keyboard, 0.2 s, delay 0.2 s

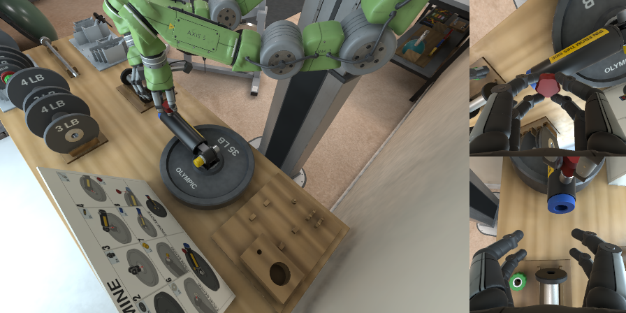R -229 559 615, 32 85 -42, -70 -9 -71, 76, tips 18 -46 147, 18 46 147, -18 46 147, -18 -46 147. L -171 515 505, 2 100 1, 21 0 -98, 22, tips 21 17 145, 18 -20 146, -18 -12 145, -18 13 145. Base. Camera 653, 6 84 53, 100 -7 0

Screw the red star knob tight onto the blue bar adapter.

L> a1 s1 x15 middle 1 -1 0 ring 1 0 1
